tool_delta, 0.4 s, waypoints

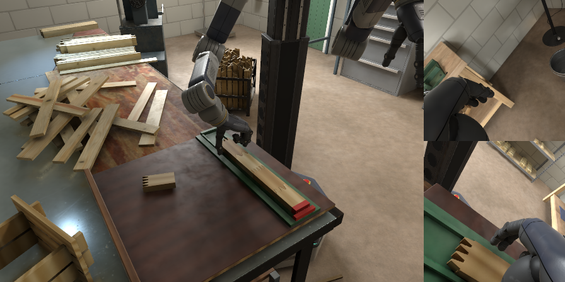R 44 554 785, 0 100 1, 85 -1 52, 72, tips 15 3 124, 24 90 125, 7 90 125, -10 40 63, -22 39 57. L 417 274 660, 0 100 0, -19 0 98, 96, tips 15 12 123, 21 -106 124, 4 -106 125, -13 -107 122, -28 -104 102. Base. Camera 599, -2 56 83, 100 3 0

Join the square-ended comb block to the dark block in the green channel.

R500500492500500500501t500500500i500500500m499501500r500500503l501501502 L500500500500500500500 B500500500
